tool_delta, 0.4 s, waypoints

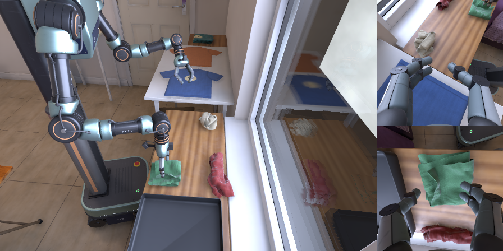R -104 769 600, -1 100 -9, 1 9 100, 78, tips 0 -48 146, 12 48 147, -12 48 147. L -11 635 1122, 23 77 -60, -93 0 -36, 30, tips 0 24 146, 12 -23 147, -12 -23 147. Base. Camera 846, 1 66 75, 100 -1 0

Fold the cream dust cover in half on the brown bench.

R500505499526501500501t500499500i500500500m500500500 L500500500500500500501t500500500i500500500m500500500 B500500500
